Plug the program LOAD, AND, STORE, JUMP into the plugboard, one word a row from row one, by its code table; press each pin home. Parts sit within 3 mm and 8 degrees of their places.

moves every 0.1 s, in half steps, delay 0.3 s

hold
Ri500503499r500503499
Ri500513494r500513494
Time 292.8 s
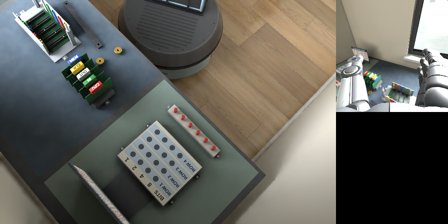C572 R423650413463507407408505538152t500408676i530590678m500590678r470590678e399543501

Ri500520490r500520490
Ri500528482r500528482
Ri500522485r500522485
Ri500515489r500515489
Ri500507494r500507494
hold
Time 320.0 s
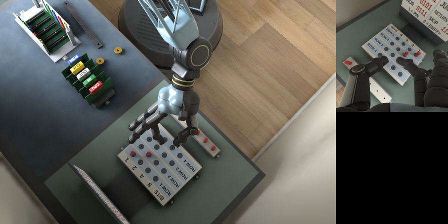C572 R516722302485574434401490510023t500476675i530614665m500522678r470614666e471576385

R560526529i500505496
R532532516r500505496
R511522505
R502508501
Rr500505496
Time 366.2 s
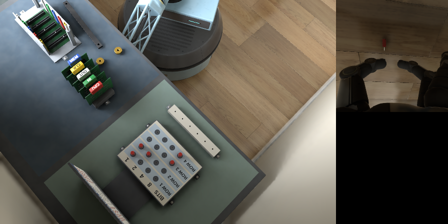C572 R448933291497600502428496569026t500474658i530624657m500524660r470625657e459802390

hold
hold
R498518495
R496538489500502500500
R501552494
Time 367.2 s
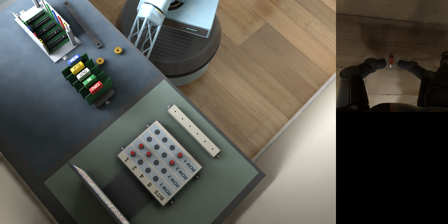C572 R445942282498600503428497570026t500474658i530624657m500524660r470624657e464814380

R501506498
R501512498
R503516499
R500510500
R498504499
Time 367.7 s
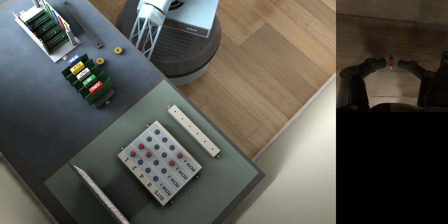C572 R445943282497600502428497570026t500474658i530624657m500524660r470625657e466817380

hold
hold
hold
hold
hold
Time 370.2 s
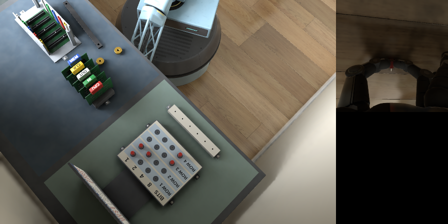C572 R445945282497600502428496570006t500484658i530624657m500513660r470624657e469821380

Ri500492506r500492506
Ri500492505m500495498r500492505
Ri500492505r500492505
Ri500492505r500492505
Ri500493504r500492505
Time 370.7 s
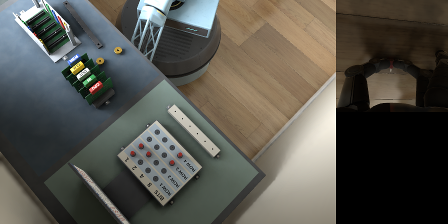C572 R445945282497600502428496570005t500484658i530613666m500512660r470613666e469821380

Ri500493504r500492505
R503500499i500492504
R503494499
R501486498
R500482500
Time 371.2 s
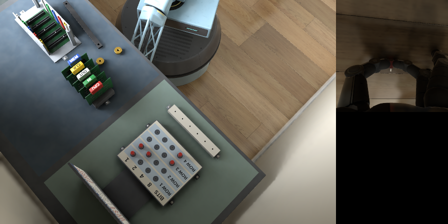C572 R445944282497600503429495570004t500484658i530607670m500511660r470608670e470821379

R498474499
R500466500r500498501
R500458500
R499458502
R500468500
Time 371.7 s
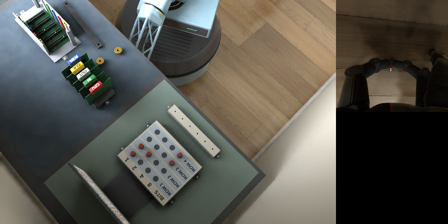C572 R445941282497600503428496570004t500484658i530600673m500511660r470602673e464815379

R500482500
hold
R500500500
hold
B498500500
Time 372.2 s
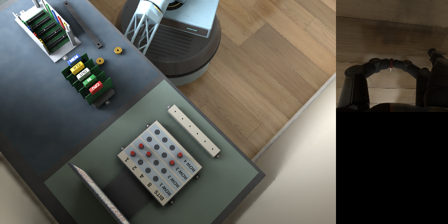C572 R445932282497600502428496570004t500484658i530600673m500511660r470600674e458805380

B489500500
B475500500
B461500501
B451500501
B443500501
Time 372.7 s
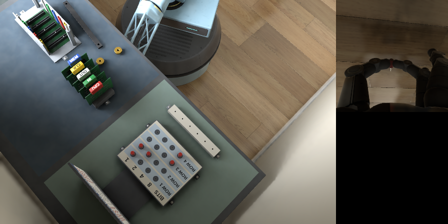C572 R445933283497600503428496570004t500484658i530600673m500511660r470600674e458805381

B436500501
B433500501
B433500501
B436500501
B442500501
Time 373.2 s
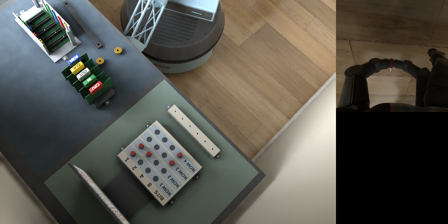C572 R453932307497600503428496570004t500484658i530600673m500511660r470600674e466805405

B451500501
B462500501
B474500501
hold
hold
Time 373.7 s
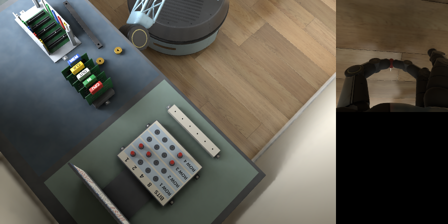C572 R462932337497600502428497569004t500484658i530600673m500511660r470600674e474805435

hold
hold
R510500511496500505500
R521500522491498509500
R529496533488496512500
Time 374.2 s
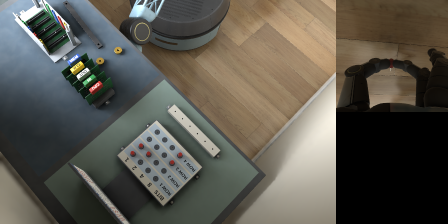C572 R464932343497600502428496569004t500484658i530600673m500511660r470600674e476805441

R534494537486496511500
R539492541485498513500
R540492542485498513500
R542492543485496513500
R540488542485496513500
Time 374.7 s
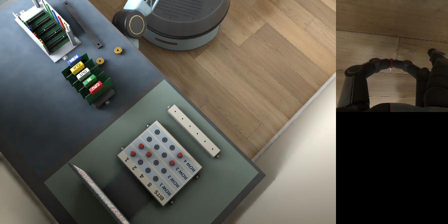C572 R469932348490599494427496568004t500484658i530600673m500511660r470600674e470790442

R541486540485498513500
R540486537487498514500e588428469
R538486537488498512500e579442476
R537486536488498512500e560460483
R534486537488500512500e542470490
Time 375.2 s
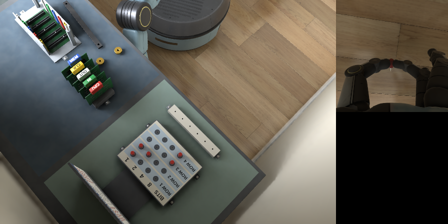C572 R480929359477595479425497566004t500484658i530600673m500511660r470600674e484764434

R539484539488498512500
R547478543485498515500m500494497
R555474548482496516500
R565468555479496519500
R569460561476496520500
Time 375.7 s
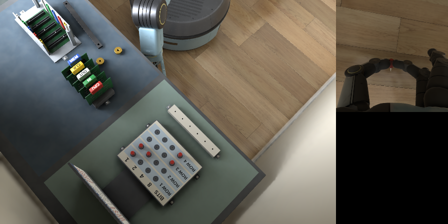C572 R488926368469590469424496565004t500484658i530600673m500511660r470600674e493757432

R575458564476496520500
R569458561477496518500
R558466552480498515500
R544474539486500511500
R525486522492500508500
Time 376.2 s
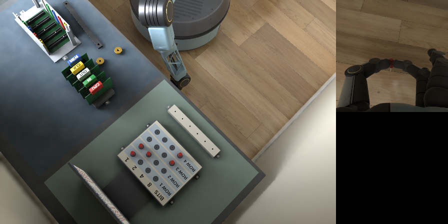C572 R505916382457576452422496563004t500484658i530600673m500511660r470600674e500753431

R509494509
R501500503
hold
hold
hold
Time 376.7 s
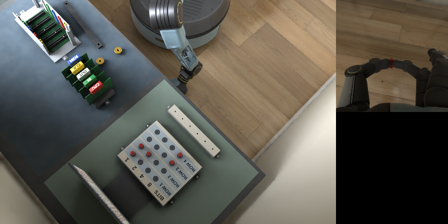C572 R514910390453567443422497562004t500484658i530600673m500511660r470600674e509754429

hold
R499500502
hold
hold
R500500500
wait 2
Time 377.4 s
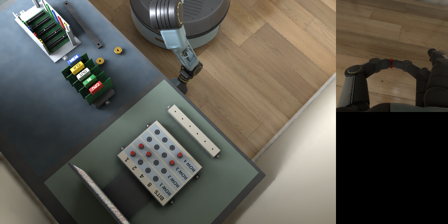C572 R514910390452567443422497562004t500484658i530600673m500511660r470600674e509754429

R500496500
R500488500e503490499
R500480500
R500474500e503476499
R500472500e500472500
R500460500e500464500
R500458500e500458500
R500448500e500450500
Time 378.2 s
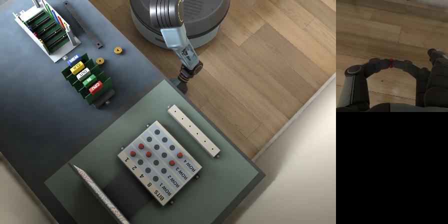C572 R514907390452567443422497562004t500484658i530600673m500511660r470600674e509751429

R500444500e500446500
R500446500e499446502
R500452500e500454500
R500454500e500456500
R500450500e500454500
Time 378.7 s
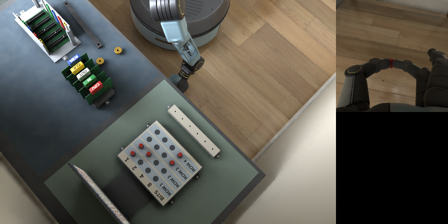C572 R514895390452567443422497562004t500484658i530600673m500511660r470600674e509739429

R500452500e502454501
R500460500e503462499
R500458500e500458500
R498456499e500458500
R500456500e500458500
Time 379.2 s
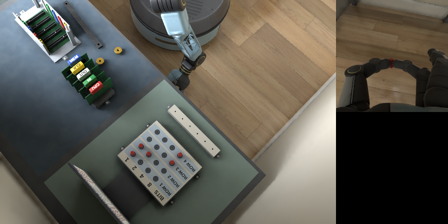C572 R514882390452567443422497562004t500484658i530600673m500511660r470600674e509726429

R500456500e500458500
R500454500e500456500
R500456500e501458498
R500456500e503456499
R500452500e502454501
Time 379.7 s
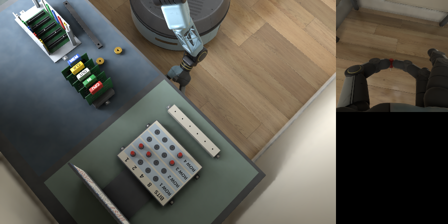C572 R514870390452567443422497562004t500484658i530600673m500511660r470600674e509713429

R500456500e500458500
R500456500e500458500
R500456500e500458500
R500456500e500458500
R500458500e500460500
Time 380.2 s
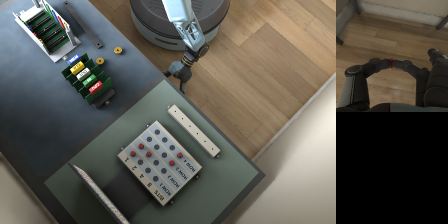C572 R514860390452567443422497562004t500484658i530600673m500511660r470600674e509704429

R500458500e501460498
R500456500e500458500
R500456500e500458500
R500454500e500456500
R500454500e503456499
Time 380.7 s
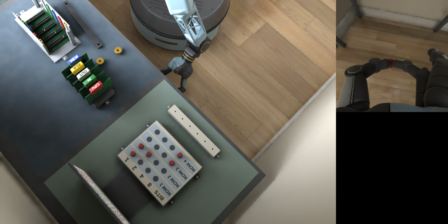C572 R514849390452567443422497562004t500484658i530600673m500511660r470600674e509693429

R500450500e502452501
R500456500e500458500
R500458500e500460500
R498460499e501460498
R500454500e500456500
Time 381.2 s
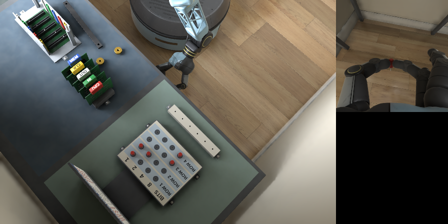C572 R514837390452567443422497562004t500484658i530600673m500511660r470600674e509681429

R500452500e500454500
R500452500e500454500
R500454500e501456498
R500454500e500454500
R499456502e500456500
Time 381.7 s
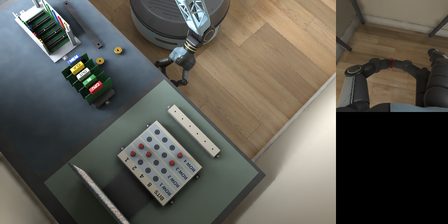C572 R514826390452567443422497562004t500484658i530600673m500511660r470600674e509670429

R499460502e501462498
R500466500e502468496
R500474500
R500482500e503484499
R500488500e500490500
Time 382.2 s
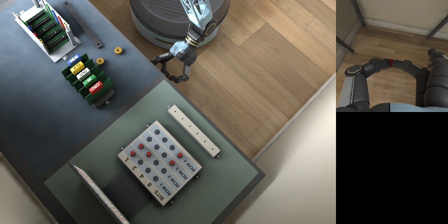C572 R514815390452567443422497562004t500484658i530600673m500511660r470600674e509659429

hold
R499498502
hold
hold
hold
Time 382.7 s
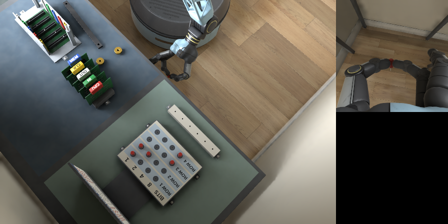C572 R514811390452567443422497562004t500484658i530600673m500511660r470600674e509655429

R508480501497500503500
R515456505496498505500
R524428504492498508500
R527412499491498509500
R531402494489498510500
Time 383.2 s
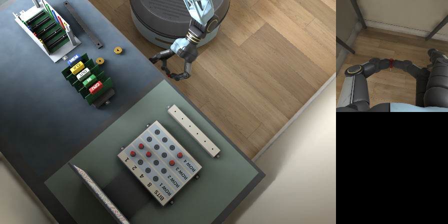C572 R515808390452566442422497562004t500484658i530600673m500511660r470600674e510654429

R530396487488498512500
R526394481486498511500
R527394475486498511500
R524396471485498513500
R522398464485498513500
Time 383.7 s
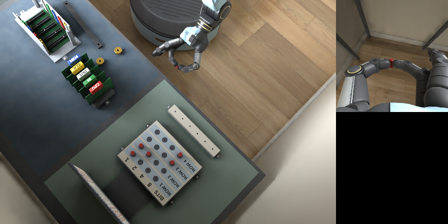C572 R522784389448557436420495560004t500484658i530600673m500511660r470600674e517638432

R522400460484498512500
R521400457484498512500
R522402455483500514500
R519402452481500513500
R514408445481498513500
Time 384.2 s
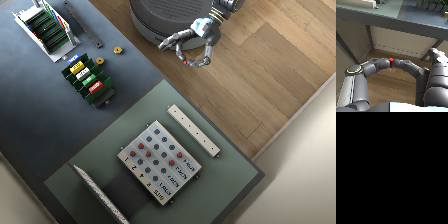C572 R528758380445543428420495559004t500484658i530600673m500511660r470600674e525621438

R508412438482498512500
R504420427484500512500
R498424420484500512500
R488440414484498512500
R476456406484498511500
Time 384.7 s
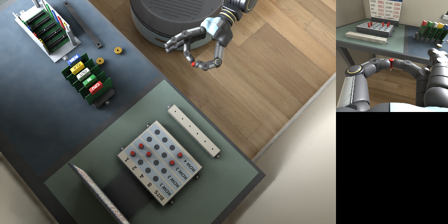C572 R531734366441525423420495559004t500484658i530600673m500511660r470600674e532611443

R462478402488498508500
R453492403490498507500
R445508412493498506500
R446520424
R455524443497498501500
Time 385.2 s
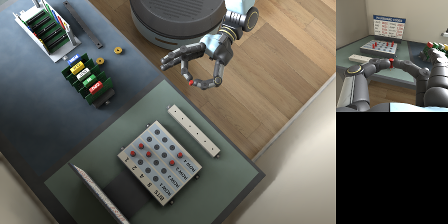C572 R526722343440510421420494560004t500484658i530600673m500511660r470600674e533613442

R466522463
R481516483
hold
hold
hold
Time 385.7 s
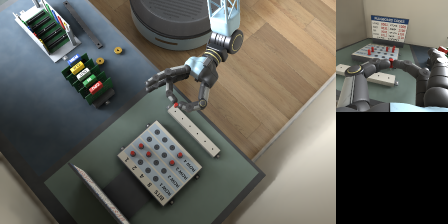C572 R515726327440506420420494560004t500484658i530600673m500511660r470600674e528623437

R503514499
R508524497
R508534497
R503528499
R497518501
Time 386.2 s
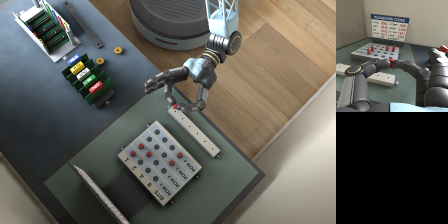C572 R515729327440507420420495559004t500484658i530600673m500511660r470600674e528625436

hold
hold
hold
hold
R504502502
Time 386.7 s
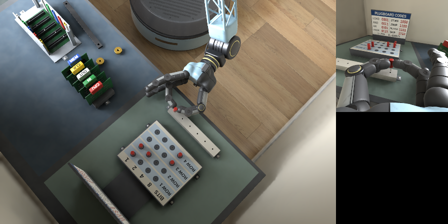C572 R516733326440507420420495559004t500484658i530600673m500511660r470600674e528629434

R505504502
R504504502
R499504502
R499506502
R499510502
R500510500
R499510502
